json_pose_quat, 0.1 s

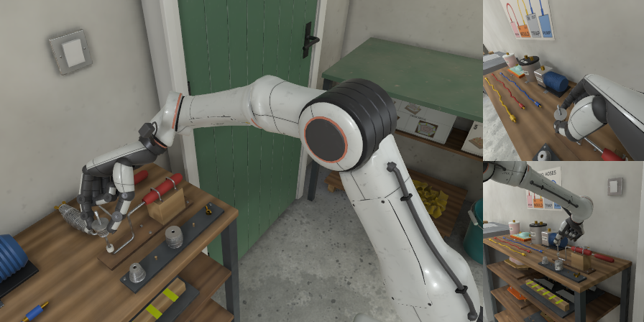R 726 37 118, -17 64 -75, 97 25 0, 15, tips 21 41 176, 22 90 178, 9 64 89, -14 61 79, -31 59 73. Camera 204 350 696, 38 -69 -62, -88 -47 -2
{"arm": {"position": [0.726, 0.037, 0.118], "rotation": [0.279, -0.573, -0.740, -0.213], "gripper": 0.015, "thumb": [0.021, 0.041, 0.176], "index": [0.022, 0.090, 0.178], "middle": [0.009, 0.064, 0.089], "ring": [-0.014, 0.061, 0.079], "little": [-0.031, 0.059, 0.073]}}

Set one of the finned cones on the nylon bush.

{"arm": {"position": [0.726, 0.037, 0.086], "rotation": [0.277, -0.575, -0.740, -0.213], "gripper": 0.000, "thumb": [0.022, 0.050, 0.175], "index": [0.023, 0.082, 0.176], "ring": [-0.015, 0.061, 0.079], "little": [-0.030, 0.059, 0.073]}}
